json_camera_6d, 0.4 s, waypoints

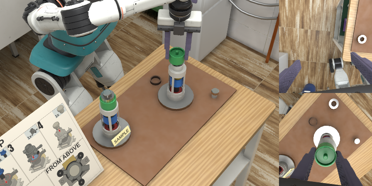R 122 -124 1401, 1 66 75, 100 6 -7, 50. L 229 -385 1596, 2 66 75, -46 67 -58, 128. Base. Camera 1191, -2 -66 -75
{"right": {"position": [0.122, -0.124, 1.401], "rotation": [0.097, -0.750, 0.654, 0.995, 0.065, -0.073], "gripper": 0.050}, "left": {"position": [0.229, -0.385, 1.596], "rotation": [0.888, 0.332, -0.318, -0.460, 0.673, -0.579], "gripper": 0.128}, "base": [0.000, 0.000, 0.000]}

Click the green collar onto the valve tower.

{"right": {"position": [0.127, -0.122, 1.403], "rotation": [0.098, -0.750, 0.655, 0.995, 0.060, -0.081], "gripper": 0.040}, "left": {"position": [0.228, -0.385, 1.595], "rotation": [0.888, 0.333, -0.318, -0.460, 0.673, -0.580], "gripper": 0.128}, "base": [0.000, 0.000, 0.000]}
